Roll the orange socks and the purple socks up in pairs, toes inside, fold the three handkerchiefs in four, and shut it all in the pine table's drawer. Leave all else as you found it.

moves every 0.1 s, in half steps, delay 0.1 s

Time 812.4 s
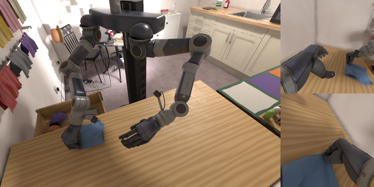C543 R415664330498600497454496411000t515540625i522550626m504548625r487547622l472549609e390606425 L484626325423562512543537582069t515495625i521411625m504411626r487410622l473412610e567564395

R498502504t501509497i499493498m500497499
R498496504t501515495i499491496m500496498
R498488501t502516495i499490496
R498482501
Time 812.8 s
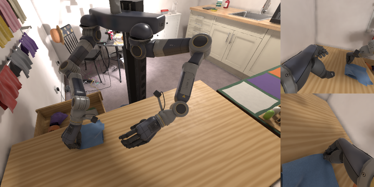C543 R415664331498600497454497412000t515542625i522550626m504547626r487547622l472549609e390606425 L484626325423562512543537582069t515495625i521411625m504411626r487410622l473412610e567564395

R500480503
R500484503500500500500t501509497i498494498m501499499r500502500l500502500
R500490503502500499500t501502498i499498499m500503499r500504500l500504500
Rt500491499i500508500m500509500r500509500l501509500
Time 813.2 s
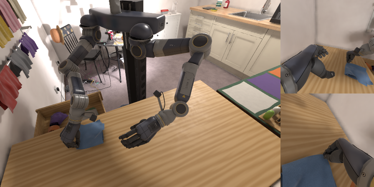C543 R415661330498600497453496412000t515544625i522551626m504548626r487548622l472550609e389605425 L484626325423562512543537582069t515495625i521411625m504411626r487410622l473412610e567564395

R501496502t500498499i500502499m500504499r500505500l500505500
R501496502502500499500t501491499i500510499m500511500r500510500l500509500
R500496503t500497500i500504500m500504500r500504500l500504500
R497496502502500499500t500490500i500510500m500510500r500509500l500509500
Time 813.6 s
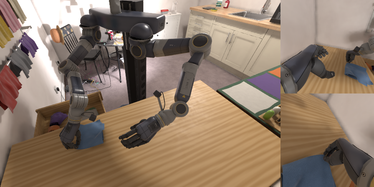C543 R415660330499600498453498412002t515538624i521555625m504555625r487556622l472557609e390605425 L484626325423562513543537582069t515495625i521411625m504411626r487410622l473412610e567564395

R497496502t500496500i500504500m500504500r500504500l500505500
R498496501t500492500i500508500m500508500r500509500l500508500
R498496501502500499500t500497500i500503500m500503500r500504500l500504500
Rt500493500i500507500m500507500r500507500l500507500
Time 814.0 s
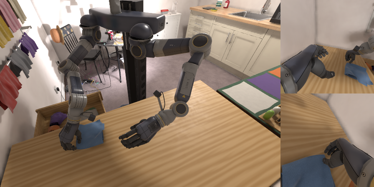C543 R415660330500600499453499412018t515530624i521564625m504564625r487564622l472566609e390604425 L484626325423562512543537582069t515495625i521411625m504411626r487410622l473412610e567564395

Rt500496500i500503500m500503500r500503500l500504500
R500496503502500499500t500493500i500506500m500506500r500506500l500506500
Rt500496500
R498496501t500494500i500506500m500506500r500506500l500506500
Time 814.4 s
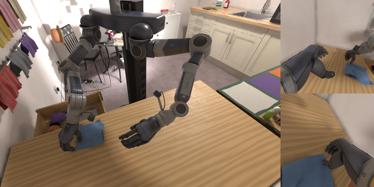C543 R415659330500600501453501412031t515524624i521570625m504570625r487570622l472573609e390604424 L484626325423562512543537582069t515495625i521411625m504411626r487410622l473412610e567564395

R498496501502500499500
hold
hold
hold
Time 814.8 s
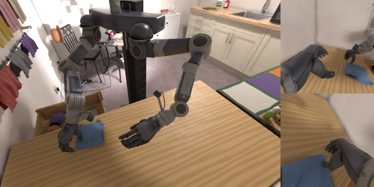C543 R415659330501600502453502412042t514519624i521576625m504575625r487576622l472578609e390603424 L484626325423562512543537582069t515495625i521411625m504411626r487410622l473412610e567564395

hold
R505502514497500502500t501503500i499498500r500499500l500499500
R510504525495498503500t501508500i499496500m500499500r500498500l500497500e484508509
R510504525495498503500t500502500i500499500m501500500e482506510
R509504520497498502500t500505500i500498500m500498500
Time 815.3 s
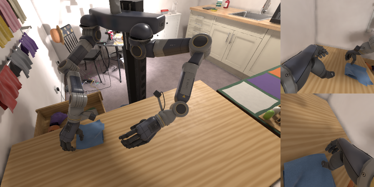C543 R416659332500600500454500411039t515521624i521574625m504576625r487576622l472577609e388604425 L484626325423562513543537582069t515495625i521411625m504411626r487410622l473412610e567564395

R506508513498498501500t500497500i501500500
R502510506
R500512503i500501500
R500514503
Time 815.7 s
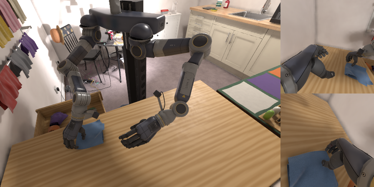C543 R417661334498600498455498411036t515522624i521573625m504574625r487574622l472576609e387606426 L484626325423562513543537582069t515495625i521411625m504411626r487410622l473412610e567564395

R500512503
R500510503m500501500r500498500l500499500
R500506500t500504500i500497500m500499500r500494500l500495500
R500502500497500500500t500508499i500495499m500498500
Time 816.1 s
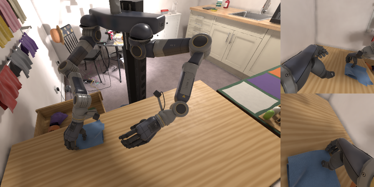C543 R417664334499600498455498411038t515520624i521574625m504574625r487574622l472575609e388607427 L484626325423562512543537582069t515495625i521411625m504411626r487410622l473412610e567564395

R497502500t501511498i500494499
R497502500498500501500t501510498i500495499m500497499r500497500l500497500
R497500500t501508499i500496500m500497500
R499500498i500497500m500497500r500497500l500497500
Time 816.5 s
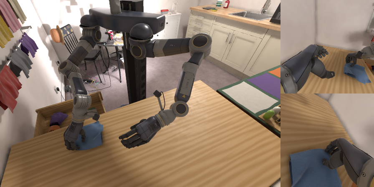C543 R417665334498600497455497411025t516529623i521568624m504572625r487568622l472570609e388607427 L484626325423562512543537582069t515495625i521411625m504411626r487410622l473412610e567564395

Rt500504500i500497500m500497500
R498498501t500504499i500496499m500496499r500497500l500497500
R497498500498500501500t500504499r500497500l500497500
Ri500497500m500497500r500497500l501497500
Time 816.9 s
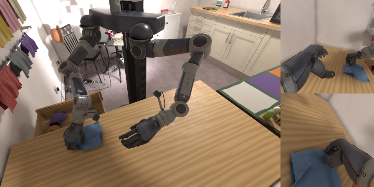C543 R417665333498600497455497411016t516534622i521564624m504568624r487565622l472567609e388607427 L484626325423562512543537582069t515495625i521411625m504411626r487410622l473412610e567564395

R499500498t500502500
Rt500502500i500498500m500498500r500498500l500498500
R497498500498500501500t500502500i500498500m500498500r500498500l500498500
R497498500t500503500i500498500m500498500r500497500l500497500
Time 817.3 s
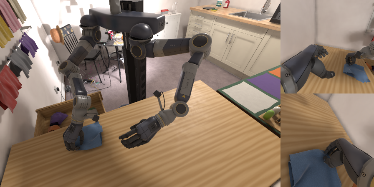C543 R416665332498600496455496411010t516537622i521561624m504565624r487562622l473564609e389607426 L484626325423562512543537582069t515495625i521411625m504411626r487410622l473412610e567564395

R497498500i500498500m500498500
R497498500t500503500i500498500m500498500r500498500l500498500
R497498500497500500500i500498499m500498500r500498500l500498500
Rt500503499i500498499m500498500r500498500l500498500
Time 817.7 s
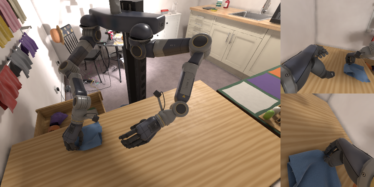C543 R416665332497600496455495411005t516540622i521558624m504562624r487559622l473561609e389607426 L484626325423562512543537582069t515495625i521411625m504411626r487410622l473412610e567564395

R498500501i500497500m500498500r500498500l500498500
R499500498
R499498498498500501500t500502500m500498500r500499500l500499500
R497498500r500498500l500499500
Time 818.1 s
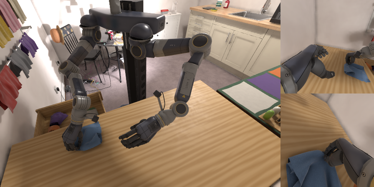C543 R415665331497600495455494411001t516542621i521556624m504560624r487557622l472559609e389607426 L484626325423562512543537582069t515495625i521411625m504411626r487410622l473412610e567564395

R497498500t500503500i500498500m500498500l500498500
Rt500503499i500497499r500498500l500498500
Rt500503499m500498500r500498500l500498500
Rt500504499i499496499l500498500
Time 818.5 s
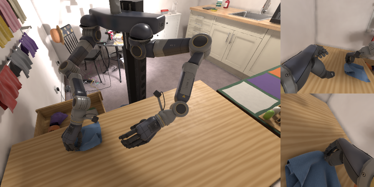C543 R415665330497600494455493411000t516543622i521556624m504557624r487554622l472556609e389607426 L484626325423562512543537582069t515495625i521411625m504411626r487410622l473412610e567564395

hold
Rm500499500
Rt501504499m500498500r500499500l500499500
R498500501i500495499
Rr500498500l500499500
Rt501505498i500495498l500499500
Ri500495498m500499500l500498500
R502500506t501504499i500496499l501500500
R504500509t500498501i501500500m500501500r500503500l500503500
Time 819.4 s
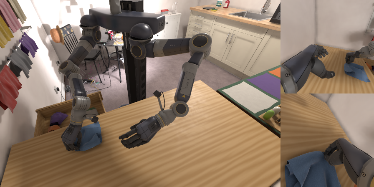C543 R415665330497600494455493411000t515545621i521553624m504554624r487551622l472553609e389607426 L484626325423562512543537582069t515495625i521411625m504411626r487410622l473412610e567564395

R502500510t500489503i500506501m500506501r500508500l500509500
R502500510t500490502i500505500m500504501l500507500
R503500508t500487502i499510501m500508501r500508500l499509500
R503502508t500491501i500506500m500503500r500504500l500504500
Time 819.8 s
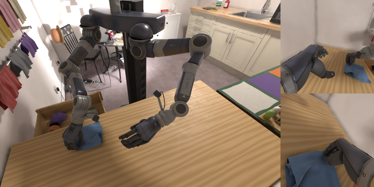C543 R416664332497600494455493411005t515538623i521558625m504559625r487559622l472561609e388607427 L484626325423562512543537582069t515495625i521411625m504411626r487410622l473412610e567564395

R503502508502500499500t500486501i500507500m500507500r500507500l500507500
R501502509t500490501i500501500m500501500r500503500l501502500
R501502509t500484501i500504500m500506500r500506500l500506500
R503502508t500490501i500501500m500501500r500502500l500501500
